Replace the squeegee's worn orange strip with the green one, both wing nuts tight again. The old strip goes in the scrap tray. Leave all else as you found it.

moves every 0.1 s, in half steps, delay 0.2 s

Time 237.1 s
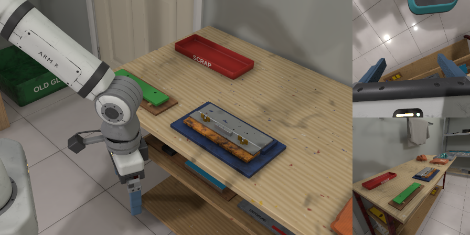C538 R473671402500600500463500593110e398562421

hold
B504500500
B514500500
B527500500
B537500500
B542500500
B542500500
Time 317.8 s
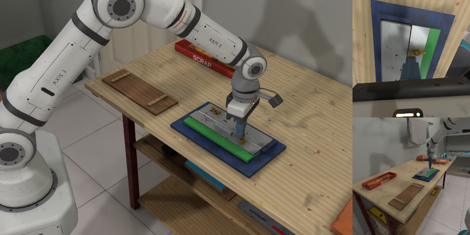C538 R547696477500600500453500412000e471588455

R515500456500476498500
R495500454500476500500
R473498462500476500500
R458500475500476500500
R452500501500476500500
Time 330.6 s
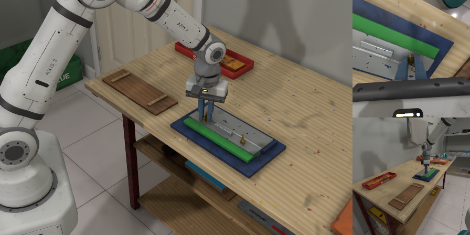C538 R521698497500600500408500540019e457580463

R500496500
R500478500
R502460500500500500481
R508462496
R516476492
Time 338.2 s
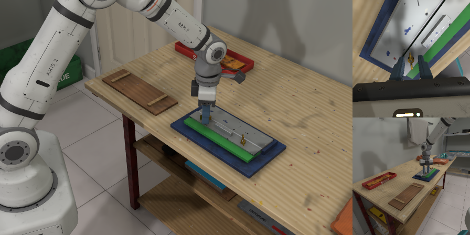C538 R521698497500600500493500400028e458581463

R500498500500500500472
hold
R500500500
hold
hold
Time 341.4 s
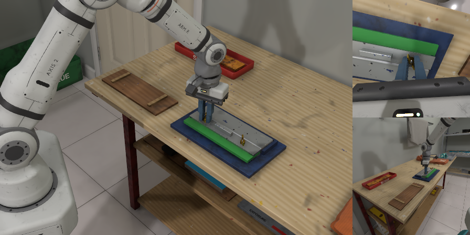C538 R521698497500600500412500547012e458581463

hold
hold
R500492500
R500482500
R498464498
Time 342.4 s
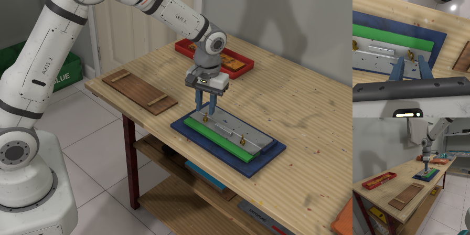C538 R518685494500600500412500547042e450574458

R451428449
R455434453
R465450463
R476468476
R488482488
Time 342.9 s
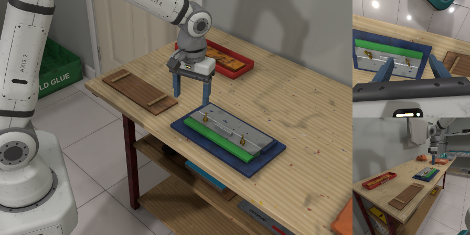C538 R507669484501600501412500547080e432565448

hold
hold
hold
hold
hold
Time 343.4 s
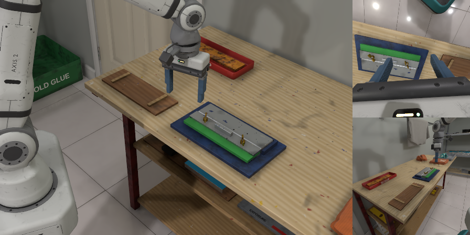C538 R505666481500600500412500547080e430564446

hold
hold
hold
hold
hold
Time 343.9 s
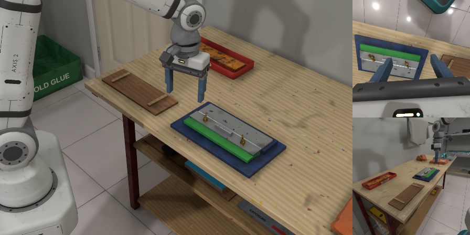C538 R505666481500600500412500547080e430564446

hold
hold
hold
hold
hold
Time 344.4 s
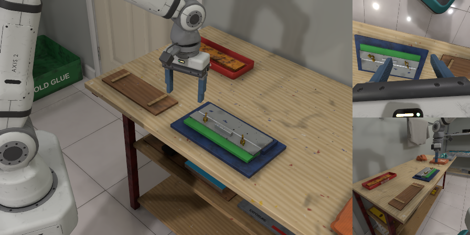C538 R505666481500600500412500547080e430564446

done
